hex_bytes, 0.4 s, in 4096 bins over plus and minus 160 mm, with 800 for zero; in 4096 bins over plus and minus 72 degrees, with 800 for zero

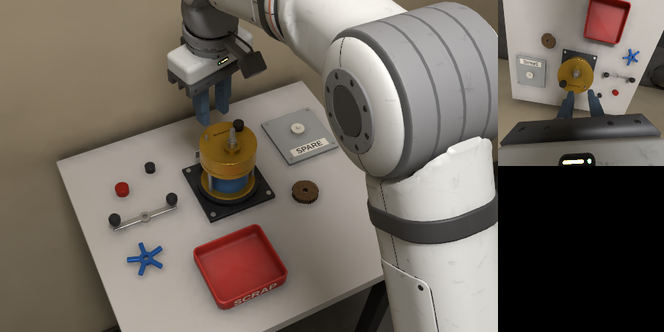R -35 599 600, 0 100 0, -73 0 -68, 26. Camera 763, 2 77 64, 100 -3 0

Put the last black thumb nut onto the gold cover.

6E898A8AA8078022BBC45
